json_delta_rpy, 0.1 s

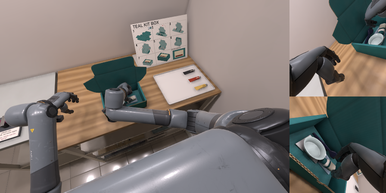R 503 -80 920, 1 -46 -89, 100 0 1, 38, tips 17 20 124, 26 75 124, 6 74 125, -13 40 66. L 522 212 962, 14 -5 -99, -89 43 -15, 40, tips 17 -19 123, 26 -75 125, 6 -75 124, -15 -75 121. Base. Camera 116 -26 1497, 51 -20 -84, -36 -93 0

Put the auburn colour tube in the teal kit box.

{"right": {"position": {"x": -0.8, "y": -7.4, "z": 9.3}, "rotation": {"roll": 0.6, "pitch": 0.0, "yaw": 0.0}}, "left": {"grip": 0.42}}
